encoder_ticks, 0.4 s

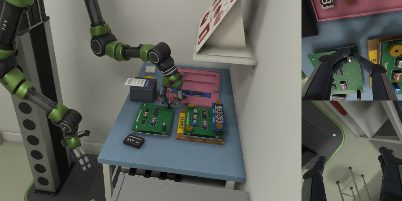R joints 1 -37 91 20 -71 31, 146 -205 602, 26 -13 -96, 70 -65 28, 126, tips 0 -75 146, 12 74 147, -12 74 147. L joints -32 12 92 -10 -68 -164, 527 -35 847, -5 2 -100, 96 -28 -5, 4, tips 0 11 145, 12 -10 147, -12 -10 147. Torso joints 646. Base. Camera 598 -1119 1503, -12 85 -51, 99 15 2
2055,1624,3088,2270,1239,2399,126,0,-75,146,12,74,147,-12,74,147,1687,2187,3090,1931,1273,181,4,0,11,145,12,-10,147,-12,-10,147,646,0,0,2048

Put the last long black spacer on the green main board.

2055,1624,3089,2270,1239,2399,126,0,-75,146,12,74,147,-12,74,147,1687,2190,3112,1933,1247,176,16,0,18,145,12,-18,147,-12,-17,147,646,0,0,2048
